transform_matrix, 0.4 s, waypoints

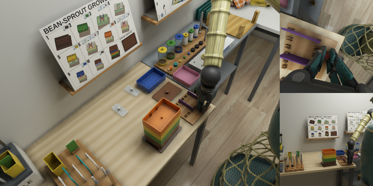R 471 -53 837, 0 0 -100, -97 25 0, 14. Base. Camera 399 642 1767, 34 -54 -77, -89 -45 -8
matrix: -0.249 -0.968 -0.001 0.471 -0.968 0.249 0.002 -0.053 -0.001 0.001 -1.000 0.837; gripper: 0.014
base: 0.000 0.000 0.000

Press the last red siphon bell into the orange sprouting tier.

matrix: -0.249 -0.969 0.000 0.472 -0.969 0.249 0.002 -0.053 -0.002 0.001 -1.000 0.844; gripper: 0.000
